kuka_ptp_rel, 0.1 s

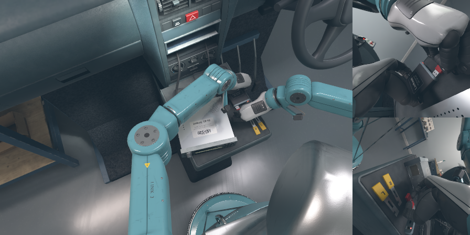R joints 40 51 -52 114 72 -49 -61, 443 -137 7, 40 10 -91, -13 99 5, 5, tips 18 32 106, 18 60 108, 6 45 63. L joints 81 -5 -94 58 81 -41 -28, 532 -154 17, 21 2 -98, -7 100 0, 60, tips 14 -9 125, 21 -84 126, 4 -84 125. Torso joints 271. Base. Camera 189 139 804, 37 -6 -93, -34 -94 -7

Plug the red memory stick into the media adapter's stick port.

R: PTP_REL {A1 0.17, A2 -0.11, A3 -0.18, A4 0.01, A5 -0.34, A6 -0.46, A7 0.44}
R: GRIP(0.0)
L: PTP_REL {A1 -0.01, A2 -0.01, A3 0.02, A4 -0.06, A5 0.04, A6 0.00, A7 -0.07}
L: GRIP(44.9)
